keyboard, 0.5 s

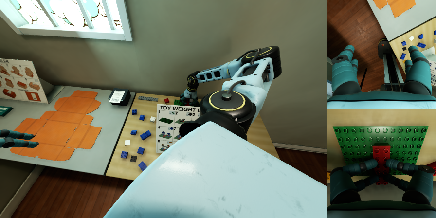R 177 625 504, -3 100 -4, -99 -2 13, 14, tips 19 -15 109, 19 15 110, -19 14 109, -19 -14 109. L -414 296 56, 0 100 0, 62 0 79, 112, tips 19 66 131, 19 -66 131, -19 -66 131, -19 66 131. Base. Head -52 54. Camera 1440, 0 81 59, 100 0 0

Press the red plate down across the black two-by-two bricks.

R> a1 f13 s1 x14 index 0 -1 -1 L> s1
